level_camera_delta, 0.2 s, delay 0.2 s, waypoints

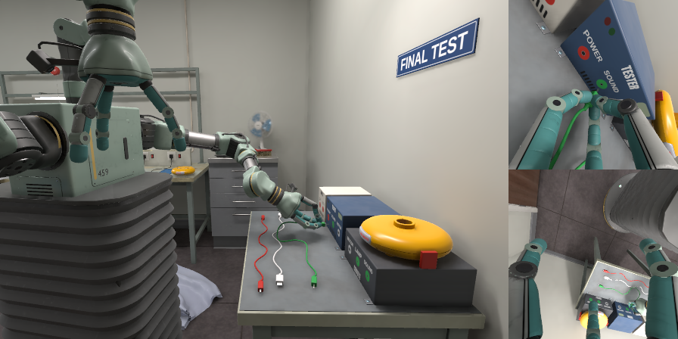R -197 35 401, 0 100 0, 19 0 98, 142, tips 0 -82 147, 71 41 147, -71 41 147. L 206 334 836, 84 54 -3, 54 -84 -2, 3, tips 0 4 144, 11 -4 146, -11 -4 146. Base. Camera 386, 0 18 98, 100 1 0

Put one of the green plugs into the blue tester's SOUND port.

R500500500500500500500 L516500498500500500511t500488492i471509480m529509480 B500500500
